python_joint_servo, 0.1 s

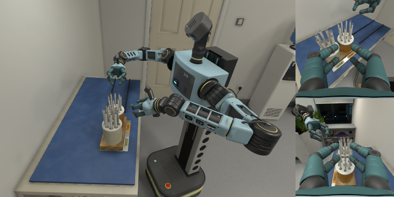R joints 31 70 -27 125 128 -33 43, 467 -108 292, 38 91 -15, 92 -38 -1, 24, tips 19 -20 131, 19 20 131, -19 20 131, -19 -20 131. L joints 131 80 -122 135 -65 34 -107, 423 107 263, 38 -76 -53, -89 -45 0, 27, tips 19 21 131, 19 -22 131, -19 -22 131, -19 22 131. Torso joints 683. Base. Camera 668 727 795, -35 -73 -58, -92 39 7
right.servo_j([0.542, 1.230, -0.464, 2.176, 2.238, -0.582, 0.751])
right.gripper.move(0.024)
right.move_thumb(0.019, -0.020, 0.131)
right.move_index(0.019, 0.020, 0.131)
right.move_middle(-0.019, 0.020, 0.131)
right.move_ring(-0.019, -0.020, 0.131)
left.servo_j([2.295, 1.396, -2.136, 2.365, -1.130, 0.597, -1.871])
left.gripper.move(0.027)
left.move_thumb(0.019, 0.021, 0.131)
left.move_index(0.019, -0.022, 0.131)
left.move_middle(-0.019, -0.022, 0.131)
left.move_ring(-0.019, 0.022, 0.131)
torso.move(0.683)
base.move(0.000, 0.000, 0.000)

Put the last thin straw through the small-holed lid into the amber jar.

right.servo_j([0.380, 1.373, -0.233, 2.184, 2.471, -0.634, 0.639])
right.gripper.move(0.078)
right.move_thumb(0.019, -0.048, 0.131)
right.move_index(0.019, 0.048, 0.131)
right.move_middle(-0.019, 0.048, 0.131)
right.move_ring(-0.019, -0.048, 0.131)
left.servo_j([2.296, 1.397, -2.136, 2.366, -1.132, 0.598, -1.869])
left.move_index(0.019, -0.023, 0.131)
